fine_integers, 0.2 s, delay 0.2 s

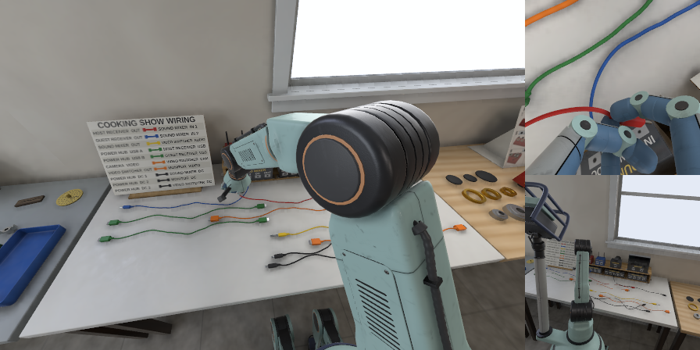R 521 238 51, 29 10 -95, 88 37 30, 14, tips 0 28 99, 8 2 130, -8 2 130. Base. Head -8 45. Camera 61 199 596, 70 -10 -71, -14 -99 0
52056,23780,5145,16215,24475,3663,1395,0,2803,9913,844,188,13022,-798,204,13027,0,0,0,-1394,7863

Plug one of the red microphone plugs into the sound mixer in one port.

54045,23717,3569,18998,21498,3846,47,0,2805,9910,-330,112,12238,411,111,12206,7,1,0,-1394,7878
